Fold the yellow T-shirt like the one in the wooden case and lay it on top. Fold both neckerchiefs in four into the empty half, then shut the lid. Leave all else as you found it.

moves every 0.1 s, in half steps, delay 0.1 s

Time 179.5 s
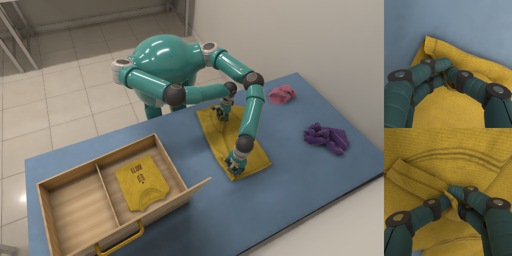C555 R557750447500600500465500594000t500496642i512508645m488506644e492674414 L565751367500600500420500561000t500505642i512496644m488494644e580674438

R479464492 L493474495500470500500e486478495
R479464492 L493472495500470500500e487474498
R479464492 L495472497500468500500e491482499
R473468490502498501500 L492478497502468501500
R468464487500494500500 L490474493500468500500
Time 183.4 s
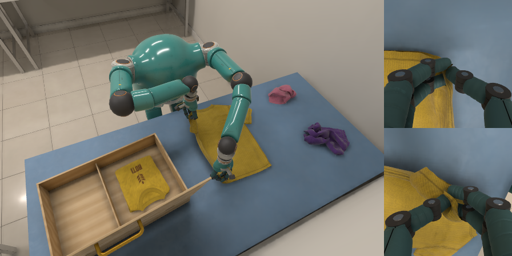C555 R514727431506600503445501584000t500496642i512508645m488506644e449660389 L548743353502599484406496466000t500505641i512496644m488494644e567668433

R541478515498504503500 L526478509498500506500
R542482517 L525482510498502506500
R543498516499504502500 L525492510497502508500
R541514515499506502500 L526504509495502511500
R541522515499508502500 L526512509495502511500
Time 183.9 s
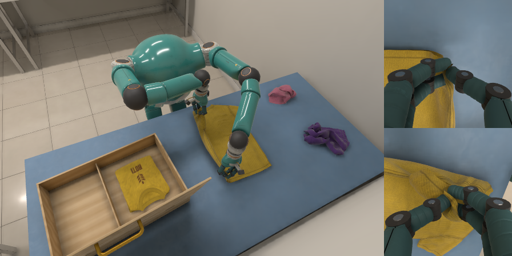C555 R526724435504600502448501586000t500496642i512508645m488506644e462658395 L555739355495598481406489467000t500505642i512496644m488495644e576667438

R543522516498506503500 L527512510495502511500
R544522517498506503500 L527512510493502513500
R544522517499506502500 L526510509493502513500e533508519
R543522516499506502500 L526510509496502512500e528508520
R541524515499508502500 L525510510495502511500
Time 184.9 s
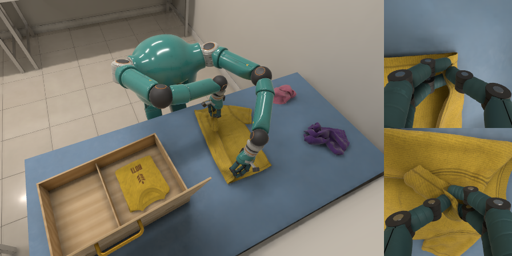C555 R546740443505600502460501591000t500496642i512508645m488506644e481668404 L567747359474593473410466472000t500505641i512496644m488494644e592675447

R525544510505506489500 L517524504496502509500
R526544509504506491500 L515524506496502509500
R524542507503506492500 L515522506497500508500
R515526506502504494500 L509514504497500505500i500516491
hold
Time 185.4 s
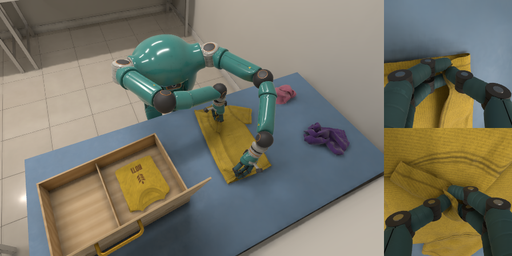C555 R553752445513599505465500594000t500496642i512508645m488506644e483675404 L571753361466589470413459475000t500504641i512496644m488494644e596680450

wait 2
R500500500
hold
Rm500484492 Lt500483490i500514493m500516492
Rt500513493i500487494m500489495 L504500501500500503500t500488494i500510495m500512495
Rt500499500i500499499m500501500 L509500501499502504500t500491496i500508497m500509496
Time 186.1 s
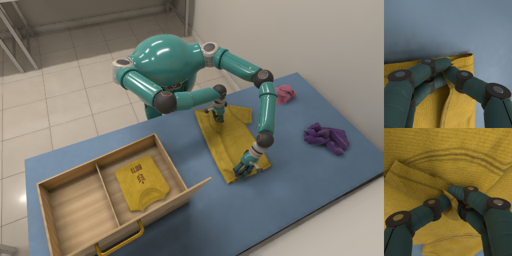C555 R553752445514599505465500594000t500496642i512508645m488506644e483675404 L571753361466589469413458475000t500505641i512496644m488494644e596681450

Rt500490503i500506501m500507502 L512502504497502505500t500495498i500504498m500505498
R502500501t500486504i500509502m500511503 L509502504495500507500t500505502i500495501m500496501
Rt500485504i500510502m500512502 L509502504497500508500t500511503i500490502m500491501
R502500501t500492502i500507501m500507501 L509502504498502506500t500512504i500490502m500491502
Rt500495500i500505500m500505500 L509502504498502506500t500511502i500491501m500491501
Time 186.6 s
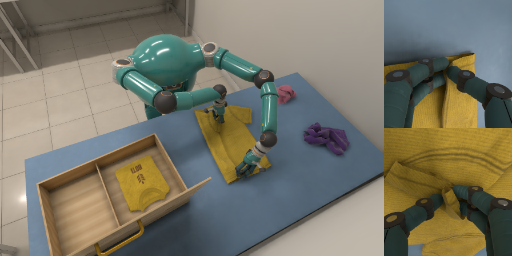C555 R553752445514599505465500594018t500482646i512516647m488517647e483675404 L573754362461586467415452477005t500511644i512489646m488489646e598684453

Rt500497500i500504500m500503500 L510498503497500505500t500506501
R504496501m500503500 L514494505m500497500
R506490502t500497500i500503500m500503500 L515488506i500498500m500498500
R506488502t500498500 L515486506
R503484502t500497500i500503500m500503500e499482504 L515482506501500498500t500504500i500496500m500496500
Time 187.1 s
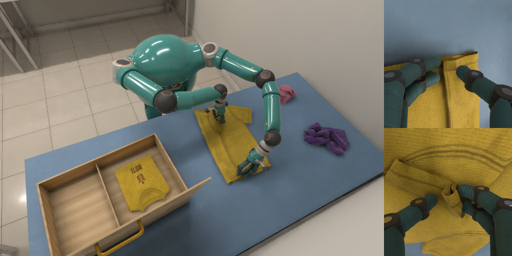C555 R554750446514599505465500594028t500477646i512522647m488522647e484675405 L577752363458584466416450478020t500519646i512482646m488482647e600684455

R496470499e493474500 L513466509506500492500
R486456495t500497500i500503500m500504500 L508450513509498484500t500504500i500496500m500496500
R483448493 L502442514510496480500t500504500i500496500m500496500e493440507
R485448494t500497500i500504500m500504500 L503442512510496480500t500504500i500495500m500496500e490440503
R485448494 L507444515510496480500t500505500i500495500m500495500e486446502
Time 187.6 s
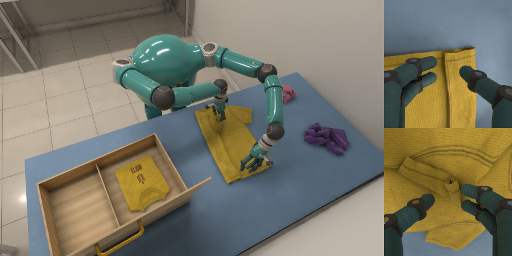C555 R552740445515599505465500594035t500473646i512525647m488526647e480667404 L579741366469590470411461474030t500525646i512477646m488477647e599672457

R483450490t500496500i500504500m500504500 L504446518510494483500i500496500m500496500
R471458475499500504500t500496500i500504500 L498452533513484489500t500505500i500495500m500495500
R462462460500498507500t500496500i500504500m500503500 L494456550515474493500i500496500m500496500
R458462455500496507500t500496500i500504500m500504500 L492460556513468495500t500505500i500494500m500494500
R457464454t500496500i500504500m500504500 L492462556512468497500t500504500i500496500m500496500
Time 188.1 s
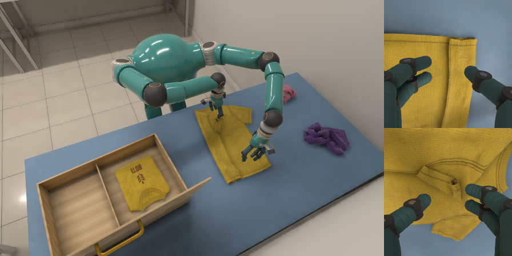C555 R544728438512599505464500593045t500468646i512531647m488530647e471660399 L580727375484596477413476457044t500531646i512470647m488470647e599659463

R457464454498498506500t500495500i500505500m500505500 L492462556514468498500t500506500i500494500m500494500
R457464454498496506500 L490460555514468498500i500496500m500496500
R458464455498496506500t500495500i500505500m500506500 L489460556515468496500t500506500i500494500m500494500e493460530
R457466454500498507500 L492460556515468496500
R457464454500498507500t500494500i500506500m500506500 L492460556514466498500t500505500i500494500m500494500
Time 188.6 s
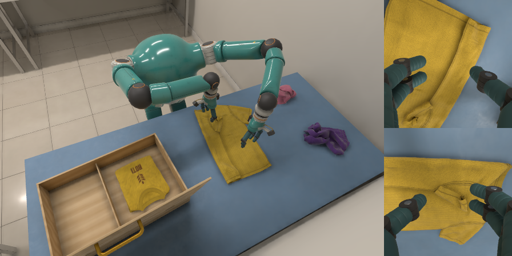C555 R532718426507600504461499592058t500462646i512537647m488537647e458657394 L578717391494599486429486431058t500539646i512463647m488463647e599649472

R458462453498496506500 L492460556514466498500t500504500
R458464455498496506500t500494500i500506500m500505500 L492464556515468496500t500505500i500494500m500494500
R457466454498498506500m500504500 L492462556515468496500t500504500e504490522
R457466454498498506500t500495500i500506500m500506500 L492460556514468498500t500506500i500494500m500494500e508498520
R457466454498498506500t500496500 L493464551514468498500e509502519
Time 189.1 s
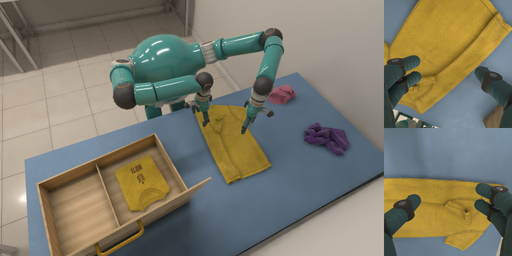C555 R520708413501600503459498591072t500455646i512544647m488544647e446653391 L576706406500600497454498411072t500545646i512456647m488456647e600645479

R460472457t500495500i500505500m500505500 L494474540508468499500t500505500i500495500m500495500e506500516
R460478457t500495500i500505500m500505500 L495484528504468501500t500505500i500495500m500496500e504498515
R460482457 L494486523502470501500m500496500e507502515
R460482457t500496500i500504500m500504500 L495486521500470500500t500504500i500496500m500496500e510508514
R461482455m500503500 L495488524500468500500
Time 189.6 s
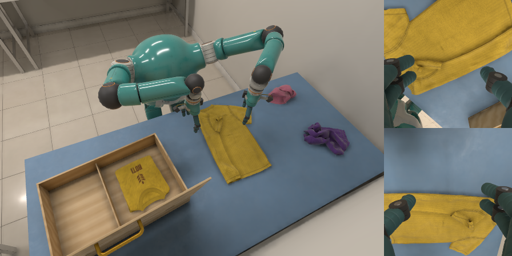C555 R509702401500600502458498591086t500448646i512551647m488551647e434652389 L574700416500600502483502402086t500552646i512449647m488449647e602646484

R461482455t500496500i500504500m500504500 L494486523502468501500t500504500i500496500m500496500
R460482457 L494486523502468501500
R460482457t500496500i500504500m500504500 L495488521500468500500t500504500i500496500m500496500e510508514
R460482457500500503500i500503499 L494486523500470500500
R465484460 L495488521502472501500
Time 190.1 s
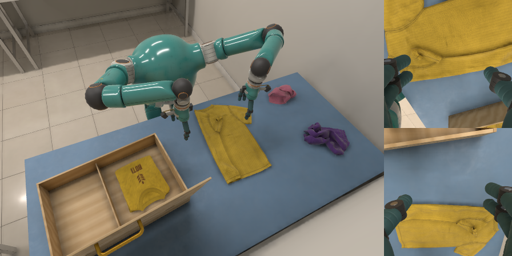C555 R498696389500600502458498591096t500443646i512556647m488556647e424653389 L573696422500600502513502401095t500557646i512444647m488444647e604647488

R479492478 L498492513502482501500
R493498493i500501500
R500500500 L500500500500500500500
hold
hold
hold
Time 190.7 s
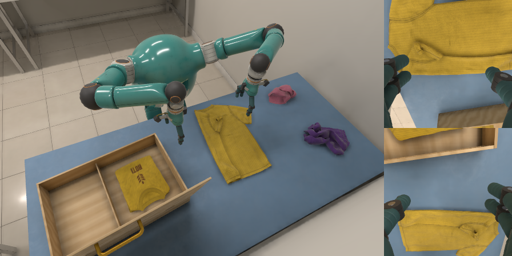C555 R494695385499600502458497591098t500442646i512558647m488557647e422653389 L572695424499600503523503403097t500558646i512443647m488443647e604646490

B500501500
B500504501
B500507501
B500511502
B500515503
B500518503
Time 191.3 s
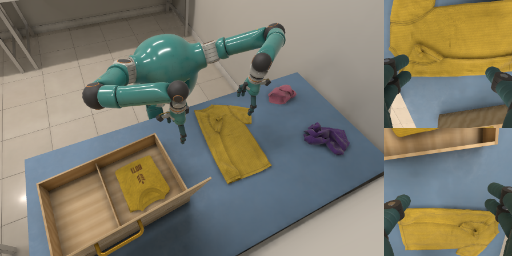C555 R498695386499600502457497590098t500442646i512558647m488557647e427653390 L576695426499600503524503403097t500558646i512443647m488443647e608646492

B501521503
B501524504
B500527505
B500530505
B500532505
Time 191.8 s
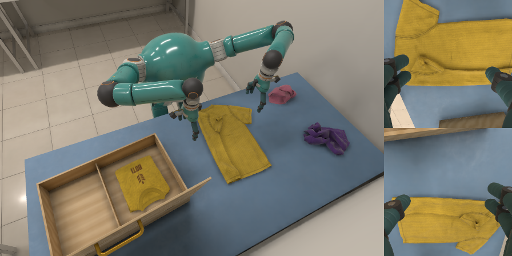C555 R512695391499600502456497590098t500442646i512558647m488557647e442653395 L589695432499600503525503403097t500558646i512443647m488443647e621646499

B500534506
B501536506
B501537506
B500537507
B500538507
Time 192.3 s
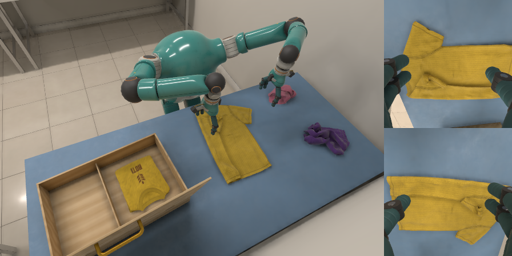C555 R532695399499600502454497589098t500442646i512558647m488557647e462653401 L609695441499600503527503404097t500558646i512443647m488443647e639646510

B500539507
B501539507
B501538506
B500537506
B500536506
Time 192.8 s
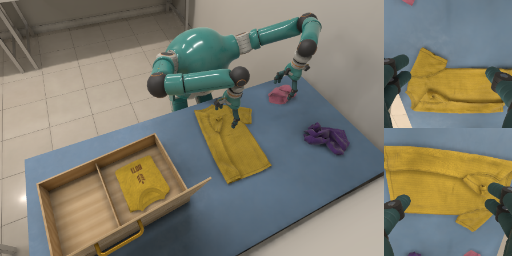C555 R555695408498600502452497588098t500442646i512558647m488557647e484653408 L630695453499600502530503405097t500558646i512443647m488443647e659646521

B500535506
B501533506
B501531506
B500529505
B500526504
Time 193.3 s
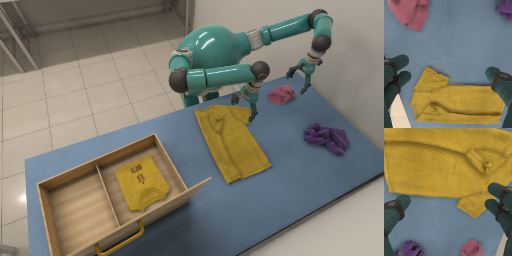C555 R574695417498600502450497586098t500442646i512558647m488557647e503653415 L648695463499600502532503405097t500558646i512443647m488443647e675646532

B500523504
B500520504
B500517503
B501514502
B501510501
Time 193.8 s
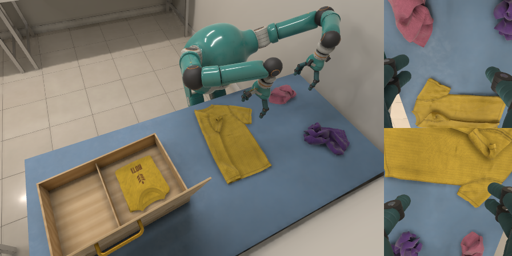C555 R585695422498600502449497586098t500442646i512558647m488557647e514653419 L659695469499600502533503406097t500558646i512443647m488443647e684646538

B500506501
L498500499
hold
hold
hold
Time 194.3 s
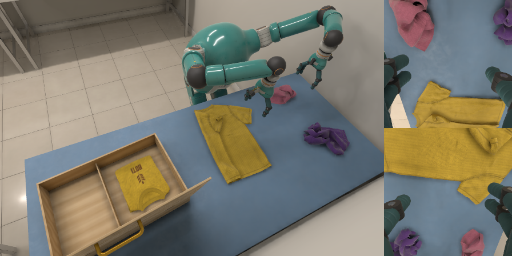C555 R587695423498600502449497586098t500442646i512558647m488557647e515653420 L661695471499600502533503406097t500558646i512443647m488443647e686646539

hold
hold
hold
R505512489500490500500t500501499i500498500m500499499 L484512498500514500500t500499500i500501500m500501500
R509524477500480500500t500505500i500496501m500498500 L467524498500530500500t500494500i500503500m500502500
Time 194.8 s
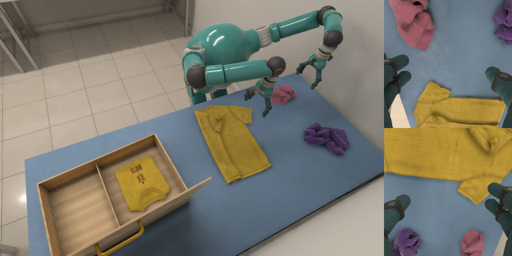C555 R588696423498600502446497584098t500442646i512557647m488556647e516654420 L660696471499600502530503405097t500558646i512443647m488443647e686647539

R511530471500476500500t500503500i500497500m500498500 L462528498500536500500t500497500
R513528472500478500500t500506501i500495501m500495501 L461528497500536500500t500494500i500504500m500503500
R511528474500478500500t500516500i500488500m500487500 L461528499500536500500t500485500i500511501m500512501
R511528474500476500500t500502500i500496500m500496500 L461528499500536500500t500498500i500504500m500504500
R511528474500476500500i500501499m500501499 L462528498500534500500t500504500i500501500m500500499
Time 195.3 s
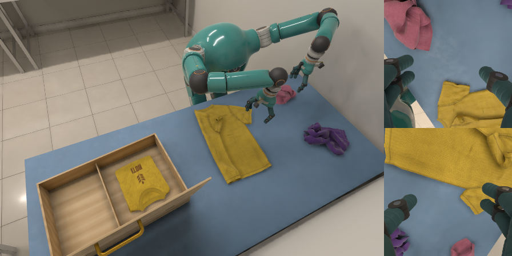C555 R591703415498600502429497570076t500455646i512547647m488547647e519659417 L649703470500600503496503400077t500546646i512452647m488452648e685647534

R511528474500476500500t500500499i500497500m500497500 L462528498500534500500t500499500i500505500m500504500e494496481
R511528474500478500500t500498500i500499500m500500499 L461528499500536500500t500501499i500501499m500501499
R511528474500478500500t500503500i500496500m500496500 L461528499500536500500t500496500i500504500m500504500
R511528474498476499500t500511500i500490500m500490500 L462528498499534502500t500487499i500510499m500511499
R511528474498476499500t500503500i500498500m500497500 L462528498499534502500t500498500i500502500m500502500
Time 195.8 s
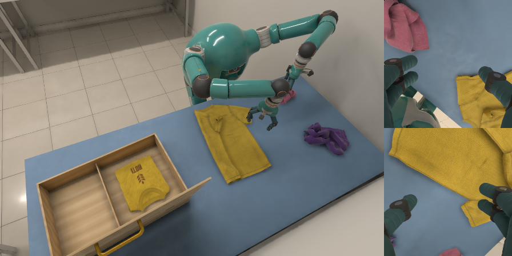C555 R594711408498600502415497553074t500454646i512545647m488545647e522664416 L639711470501600503464503407072t500545646i512456647m488455647e684647527

R511528474500478500500t500509499i500493500m500492500 L462528498500536500500t500492500i500507500m500507500
R511528474500478500500t500499500i500501500m500501500 L461528499500536500500t500503500i500498500m500499500
R511528474500476500500 L460528498500534500500
R511528474500476500500t500499500i500500499m500501500 L461528497500534500500t500501500i500499500m500499500e486498468
R511528474500476500500i500499500 L462528498500536500500m500501500
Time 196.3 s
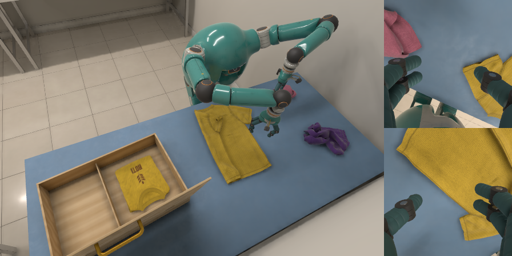C555 R597719401497600501406497533067t500457646i512542647m488542647e526669415 L628719469502600502435503424068t500543646i512458647m488458646e681648518

R511528474500478500500t500502500i500497500m500498500 L463528500500536500500t500497500i500503500m500503500
R513526478500480500500t500505500i500497500m500496500 L468528500500532500500t500495499i500504500m500505500
R514526480498480499500t500503500i500497500m500497500 L471528499499528502500t500497500i500503500m500503500
R513526482498480499500t500506499i500495499m500496499 L474530499499528502500t500494500i500505500m500505500
R513526482500480500500t500512498i500490499m500490499 L476530500500528500500t500488498i500510499m500509499
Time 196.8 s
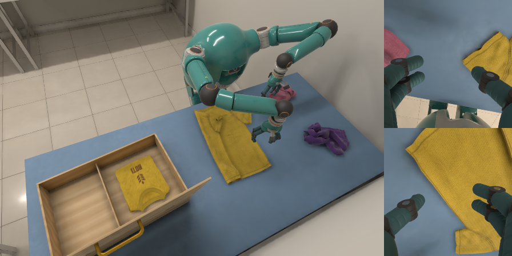C555 R601726395498600501401498514059t500462646i512538646m488538646e531674415 L620727469502600502415502447058t500538646i512462647m488462647e678651510

R514526480500480500500t500503500i500498500m500498500 L476528500500528500500t500497500i500502500m500502500
R514528480500480500500t500508499i500494500m500493500 L473528500500530500500t500492499i500507499m500507499
R513526482500482500500t500497501i500501501m500500501 L474530499498530499500t500503501i500499501m500499501e485506472
R513526482499482502500t500499500 L476530500500528500500t500501500
R514526480497480500500i500500501m500500501 L476528500500528500500t500502501i500500501m500500501
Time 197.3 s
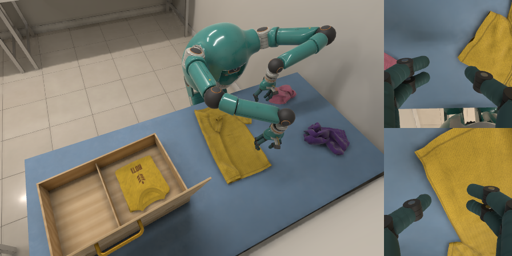C555 R604733389497600500400497496048t500468645i512533647m488532647e536678416 L613735469503600501404503472047t500532645i512467647m488467647e674654502

R514526480500480500500t500501500i500497500m500497500 L476528500500528500500i500501500m500501500
R514526480500480500500t500505500i500496499m500496499 L474530501500528500500t500495499i500505499m500505499
R514526480500480500500t500503501i500496500m500496500 L474530499500528500500t500497500i500504500m500504500
R513524482500480500500t500505499i500495499m500495499 L474528499499528502500t500494499i500505499m500505499
R513524482500482500500t500511497i500489498m500489498 L474528499499528502500t500488497i500510498m500510498
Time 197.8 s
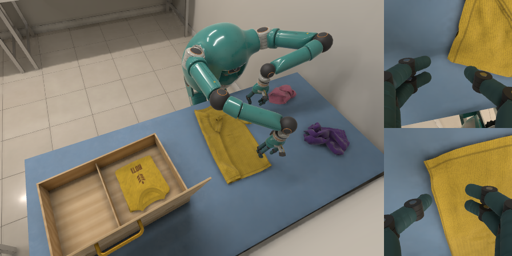C555 R608741384497600500403497477040t500471645i512528647m488528647e543683418 L606743469502600500400502498040t500529645i512472647m488472646e670659494

R516526482498482499500t500502500i500499500m500498500 L474530501500528500500t500498500i500502500m500502500
R513526482498482499500t500507499i500495499m500495499 L477528501500526500500t500492498i500507499m500507499e479514475
R507516490500488500500t500496502i500503501m500503501 L486516500500516500500t500505502i500498501m500498501e486506485
R502504497 Lm500498501e493498495
L500500500
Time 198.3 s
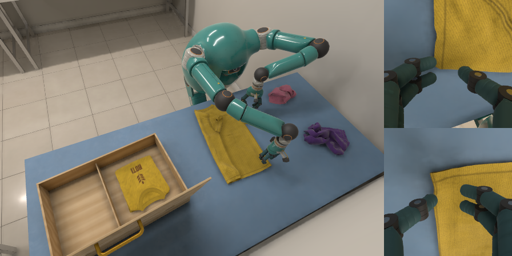C555 R611745381497600500406497465032t500475645i512525646m488524646e548686420 L601748469502600500401502516031t500525645i512476646m488476646e666661489

hold
R500502500 L500502500
R503510500499500502500 L501510498
R504520501 L501518498
R506526499499500502500 L500522497
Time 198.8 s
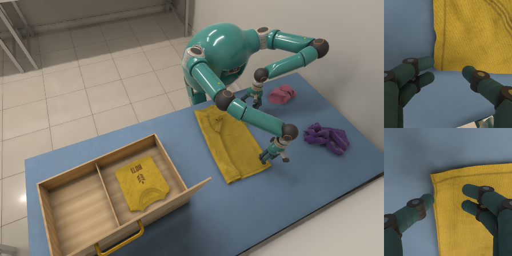C555 R611748381497600499406497465035t500474646i512526646m488525646e549687420 L601750469502600500401502516035t500527646i512475646m488475647e666663488

R504526498498500503500 L500524497
R504524501 L500524497
R504524501500500503500 L500522497
R503520500 L498518499
R503514500499500502500 L500514500
